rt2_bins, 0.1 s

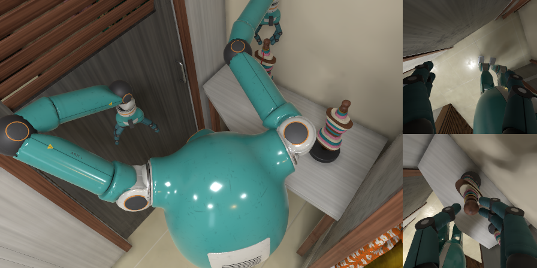R 552 -342 319, 0 0 -100, -13 -99 0, 32, tips 0 -25 145, 12 24 146, -12 24 147. L 267 245 277, 6 8 -100, 6 -100 -8, 126, tips 0 75 145, 12 -74 147, -12 -74 147. Base. Camera -373 57 1113, 56 -4 -82, -22 -97 -10

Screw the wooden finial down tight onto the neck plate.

0 128 128 128 129 129 168 191 128 128 128 128 128 128 128 128 128 128 128 128 128 128 128 0 128 128 128 128 128 128 128 128 128 128 128 128
